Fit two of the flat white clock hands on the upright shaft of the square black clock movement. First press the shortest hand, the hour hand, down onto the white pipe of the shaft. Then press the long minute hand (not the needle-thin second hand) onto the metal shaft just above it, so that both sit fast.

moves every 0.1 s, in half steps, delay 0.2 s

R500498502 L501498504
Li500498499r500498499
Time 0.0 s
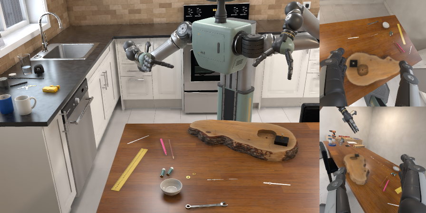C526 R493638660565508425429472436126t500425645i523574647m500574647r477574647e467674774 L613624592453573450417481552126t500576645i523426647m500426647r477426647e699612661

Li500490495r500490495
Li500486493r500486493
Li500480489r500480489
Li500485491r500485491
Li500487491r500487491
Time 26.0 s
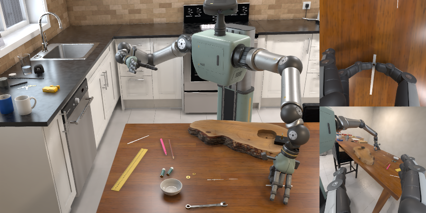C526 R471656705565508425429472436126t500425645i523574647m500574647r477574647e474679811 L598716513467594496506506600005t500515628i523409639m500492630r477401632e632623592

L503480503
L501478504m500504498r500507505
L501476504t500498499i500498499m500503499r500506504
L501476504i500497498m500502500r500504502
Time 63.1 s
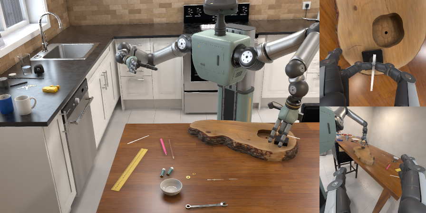C526 R471656705565508425429472436126t500425645i523574647m500574647r477574647e474679811 L625696575485598511561500579005t500514629i523422645m500492631r477413641e673598628

Lt500497499m500504498
Lt500501500m500501500
Lm500499500
hold
Lt500502500m500498500
Lt500503500i500493497m500495500r500496497
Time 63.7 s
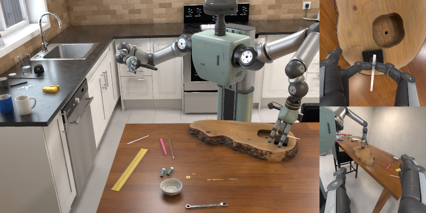C526 R471656705565508425429472436126t500425645i523574647m500574647r477574647e474679811 L625696575485598511561500579006t500515629i523422645m500491631r477413641e673598628

Lt500506500i500485492m500492500r500492494
Li500484490m500492500r500492494
Li500487491r500490492
Lt500501500i500488491r500491493
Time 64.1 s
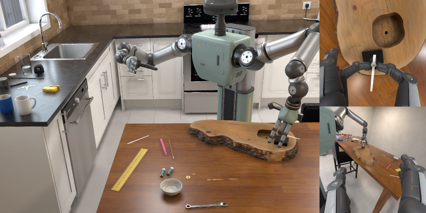C526 R471656705565508425429472436126t500425645i523574647m500574647r477574647e474679811 L625696575485598511561500579015t500518629i523413640m500486631r477408638e673598628

Li500493495
Li500494496
L500488502r500499499
L500470502
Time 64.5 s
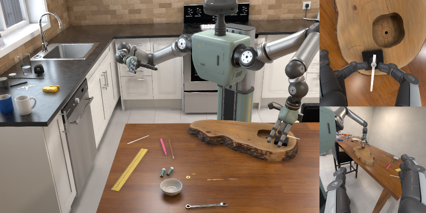C526 R471656705565508425429472436126t500425645i523574647m500574647r477574647e474679811 L625696575485598511561500579021t500520629i523400631m500482631r477398630e673598628

L495452505496500501500
L483438508492500502500i500498498r500498498
L467428510486500501500
L446422515478500501500
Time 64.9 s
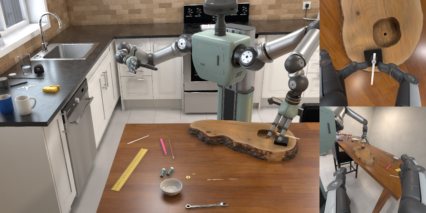C526 R471656705565508425429472436126t500425645i523574647m500574647r477574647e474679811 L624689576485598509561502579021t500520629i523399631m500482631r477399631e673595630

L438432516476500502500e505480530
L440446514478500503500e501484520
L451462511484500502500
L465474508488500503500
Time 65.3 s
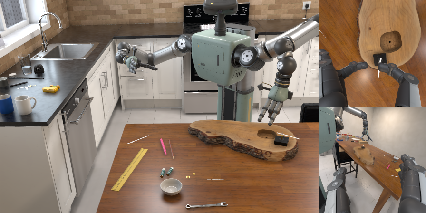C526 R471656705565508425429472436126t500425645i523574647m500574647r477574647e474679811 L612673578484598493561515578021t500520629i523399631m500482631r477399631e675590637

L481486505492500502500
hold
L500498502
hold
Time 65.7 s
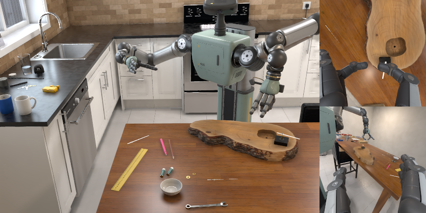C526 R471656705565508425429472436126t500425645i523574647m500574647r477574647e474679811 L605669579483598486561522576021t500520629i523399631m500482631r477399631e674589639

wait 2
L500502500500500502500
L498506499501502504500
L495510497500502508500e514526491
L491514496500504510500e521540485
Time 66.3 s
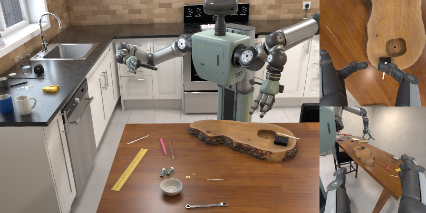C526 R471656705565508425429472436126t500425645i523574647m500574647r477574647e474679811 L605669579482597486561522576021t500520629i523399631m500482631r477399631e675589639

L486518495501506512500e520546479
L478522493501506514500e519552475
L470526493502508516500e517560469
L460530495502510518500e514570464
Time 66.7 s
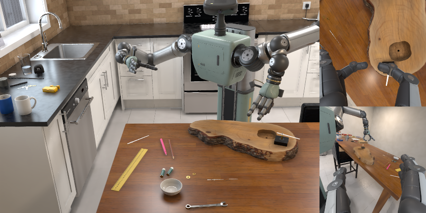C526 R471656705565508425429472436126t500425645i523574647m500574647r477574647e474679811 L602673578474596487561527574021t500520629i523399631m500482631r477399631e678597636

L450530495500514518500e509574461
L439528496501516520500e500578455
L426526499499518521500e488580449
L413524504496522519500e477580444
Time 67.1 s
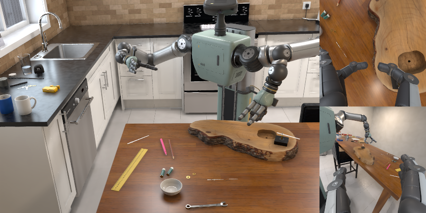C526 R471656705565508425429472436126t500425645i523574647m500574647r477574647e474679811 L591679576460591491564535569021t500520629i523399631m500482631r477399631e681611628

L401518509494526518500e463578439
L393510515493528516500e450566436
L386504521491530514500e438554436
L383498527486530511500e428546439
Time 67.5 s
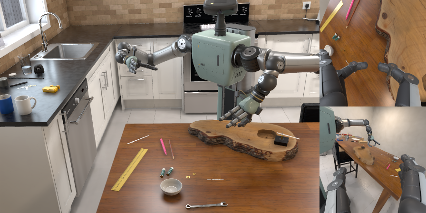C526 R471656705565508425429472436126t500425645i523574647m500574647r477574647e474679811 L571684577446584498569546556021t500520629i523399631m500482631r477399631e676629616

Re500500500 L387496535483532508500e418534441
L392490538482532504500e414516446
L389484542478534503500e403504447
L405488541475532498500e408488458
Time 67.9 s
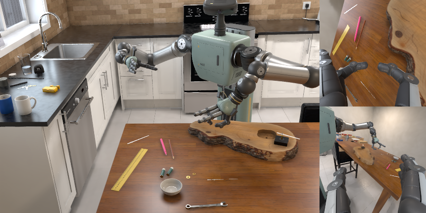C526 R471656705565508425429472436126t500425645i523574647m500574647r477574647e474679811 L546684583441580503576555534021t500520629i523399631m500482631r477399631e661639603

L419490539472530494500e410478466
L432486534470526493500e418468474
L441484530470526493500e422464481
L450484524469524491500e425460487
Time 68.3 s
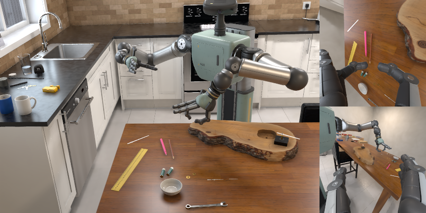C526 R471656705565508425429472436126t500425645i523574647m500574647r477574647e474679811 L525682592443582501582556503021t500520629i523399631m500482631r477399631e640637593

L459484520469520491500e429454494
L466484514469518491500e440452500
L473482508471514492500e449456504
L479480505473512492500e454456507
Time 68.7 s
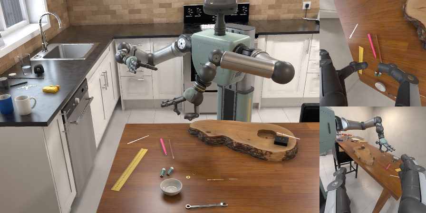C526 R471656705565508425429472436126t500425645i523574647m500574647r477574647e474679812 L514678597449585491584548476021t500520629i523399631m500482631r477399631e624628590

L484482502476510493500e463458509
L490486500480508494500e471470507
L494490499487506497500e479482505
L496492499491504498500e486488503
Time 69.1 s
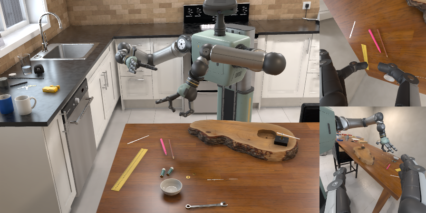C526 R471656705565508425429472436126t500425645i523574647m500574647r477574647e474679811 L509675597452585478584537460021t500520629i523399631m500482631r477399631e614618591

Le492492502
hold
hold
hold
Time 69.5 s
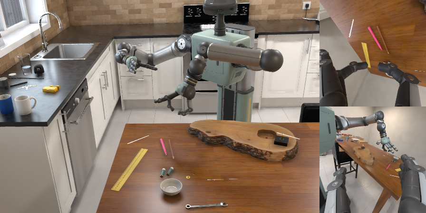C526 R471656705565508425429472436126t500425645i523574647m500574647r477574647e474679812 L508674597453585475583533456021t500520629i523399631m500482631r477399631e611615592

hold
hold
L504498501
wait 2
L502498500
hold
L500500500
L489506505500504498500e482490504
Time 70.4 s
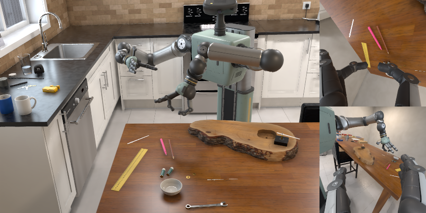C526 R471656705565508425429472436126t500425645i523574647m500574647r477574647e474679812 L508674597453585475583533456021t500520629i523399631m500482631r477399631e612615592

L471512507499508494500e463480509
L447522508497514488500e431480514
L427534513495520481500
L411542517495526479500
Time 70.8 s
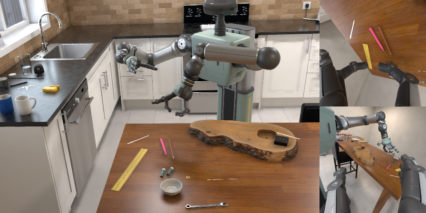C526 R471656705565508425429472436126t500425645i523574647m500574647r477574647e474679812 L503676597455586476582530452021t500520629i523399631m500482631r477399631e608612593

L404550518497528478500
L403554516499528478500
L407554516499528480500
L413558516499528480500
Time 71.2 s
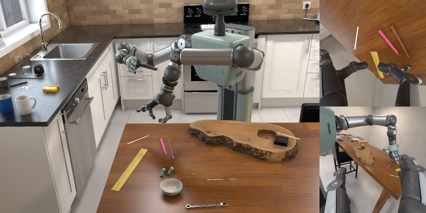C526 R471656705565508425429472436126t500425645i523574647m500574647r477574647e474679811 L483686601466592482575515436021t500520629i523399631m500482631r477399631e583612599

L425556511500526484500
L437550511499522488500
L454542505500516492500
L470532503501508496500
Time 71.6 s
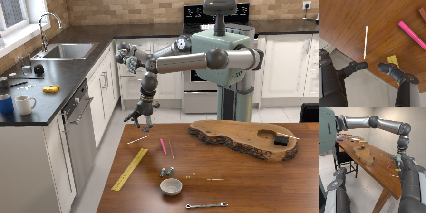C526 R471656705565508425429472436126t500425645i523574647m500574647r477574647e474679812 L464700605477597488562505422021t500520629i523399631m500482631r477399631e557618613

L484522502500502498500
L494510501498500500500
hold
hold
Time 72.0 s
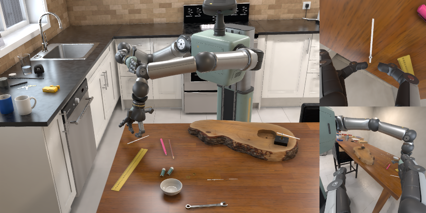C526 R471656705565508425429472436126t500425645i523574647m500574647r477574647e474679811 L458706606480598490557503418021t500520629i523399631m500482631r477399631e546624624

hold
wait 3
L506498499
hold
hold
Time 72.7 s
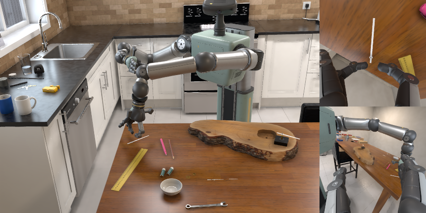C526 R471656705565508425429472436126t500425645i523574647m500574647r477574647e474679811 L458706606480597489557503418021t500520629i523399631m500482631r477399631e545624624

hold
L494510501
L485520499
L484528500500502500500
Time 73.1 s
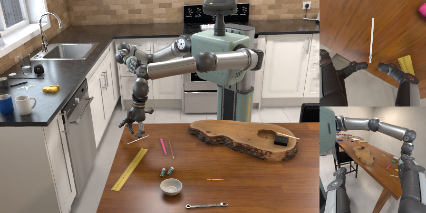C526 R471656705565508425429472436126t500425645i523574647m500574647r477574647e474679811 L458706605480597489558503418021t500520629i523399631m500482631r477399631e546624623

L485530499
L494524499
L502518500
L504514499
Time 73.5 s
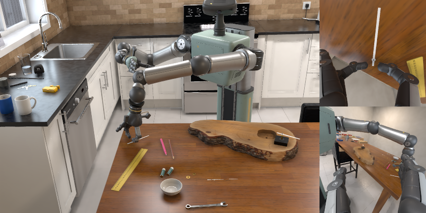C526 R471656705565508425429472436126t500425645i523574647m500574647r477574647e474679811 L453713605480597489557503418021t500520629i523399631m500482631r477399631e541630629

L504512501
hold
hold
hold
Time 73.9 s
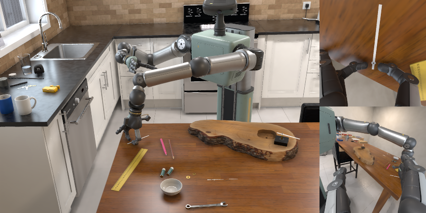C526 R471656705565508425429472436126t500425645i523574647m500574647r477574647e474679811 L453715605480597489557503418021t500520628i523398630m500482631r477399631e540632630

L505506503t500497501i500499499m500503500r500498498
L505506503500500500500t500496501m500505500
hold
Lt500497501m500505500
Lt500497501m500505500
Lm500505500
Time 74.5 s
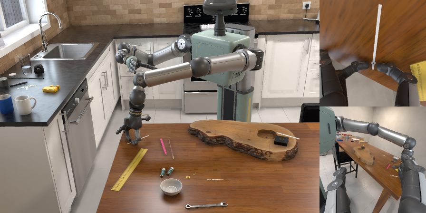C526 R471656705565508425429472436126t500425645i523574647m500574647r477574647e474679811 L453716605479597490557503418014t500517628i523398630m500485630r477400631e540632630

Lt500497500m500505500
Lt500497500m500505500
Lt500497500m500505500
Lt500497501
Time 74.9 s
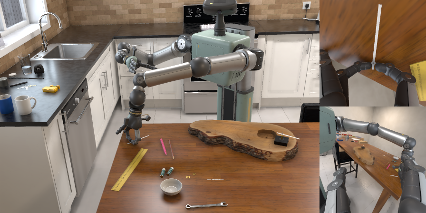C526 R471656705565508425429472436126t500425645i523574647m500574647r477574647e474679811 L453716605479597490557503418006t500514628i523398630m500491630r477400631e540632630

Lt500499500m500502499r500498498
Lt500498499i500503502m500505497r500501501
Li500506505r500504503
Lt500497499i500508506m500506497r500506504
Li500508506r500506504
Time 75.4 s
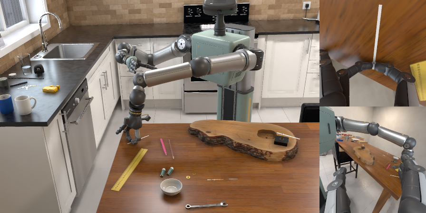C526 R471656705565508425429472436126t500425645i523574647m500574647r477574647e474679811 L453715605479597490557503418003t500513628i523399630m500493631r477400632e540632630

Lr500507505
Li500507505r500507504
Lr500507504
Li500506505r500506504
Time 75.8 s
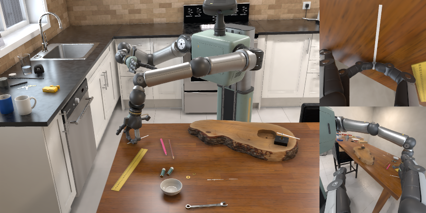C526 R471656705565508425429472436126t500425645i523574647m500574647r477574647e474679811 L453715606479597491557505418003t500514629i523402633m500493631r477407637e540632629

L507508496r500505503
hold
hold
L508504498t500496498m500507496r500502501
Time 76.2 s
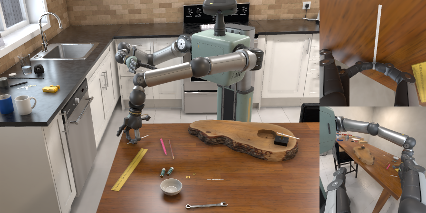C526 R471656705565508425429472436126t500425645i523574647m500574647r477574647e474679811 L453715606479597492557505418003t500513629i523402634m500493631r477415642e540632629

L508502498t500495497i500508506m500508495r500503501
L507498496r500504502
L508496498t500494497i500509506m500509495
L506492499r500502501
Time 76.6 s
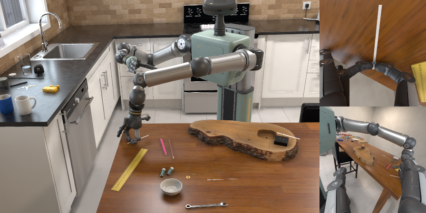C526 R471656705565508425429472436126t500425645i523574647m500574647r477574647e474679811 L453715606479597491557505418003t500513629i523402633m500493631r477418643e540632629

L506488499r500502501
L506486501i500507504
L506482501t500496498i500507504m500507496
L506480501t500497498i500507504m500506496r500499499
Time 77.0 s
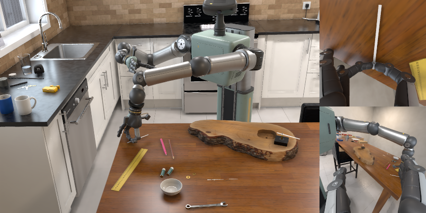C526 R471656705565508425429472436126t500425645i523574647m500574647r477574647e474679811 L453714605479597490557504418003t500513629i523408638m500493631r477421645e540631630

L504480501m500505497r500495498e496488509
L504482501i500501500r500493497
L504484501i500498499r500493496
Li500496498r500495497
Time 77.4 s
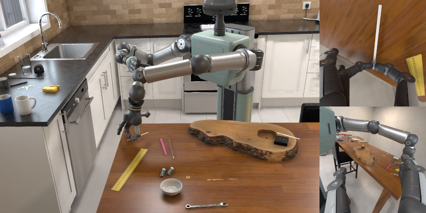C526 R471656705565508425429472436126t500425645i523574647m500574647r477574647e474680811 L453710605480597490557503418003t500513629i523416642m500493631r477421644e540628630

L504496501
hold
hold
hold
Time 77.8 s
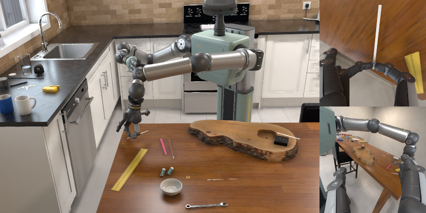C526 R471656705565508425429472436126t500425645i523574647m500574647r477574647e474680811 L453708605480597490557503418003t500513629i523413640m500493631r477413641e540627630

hold
L506500501
L507500503
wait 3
R504494501 L506494501
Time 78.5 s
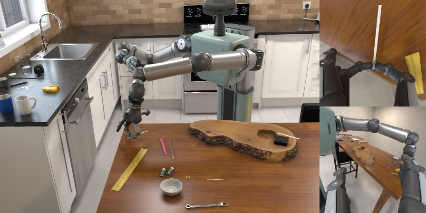C526 R471656705565508425429472436126t500425645i523574647m500574647r477574647e474680811 L453708605480597490557503418003t500513629i523413640m500493631r477413640e541627630

R504486499e498484499 L506486501e494494508
R504474499e498470499 L504474499e492482508
R504464501e498460500 L504464501e494470508
R504454501e496458499 L506454501e494462508
R504448501e493456496 L506448501e494460510
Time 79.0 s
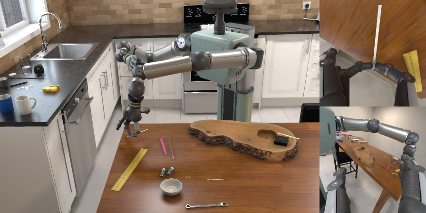C526 R471653705565508425429472436126t500425645i523574647m500574647r477574647e474677811 L453705605480597490557503418003t500513629i523413640m500493631r477413640e541624630

R504450499e495456497 L504452501e494462510
R504458499e498458499 L504458501e494466508
R504460501e498458499 L506460501e494466508
R502458501e498456499 L506458501e496464507
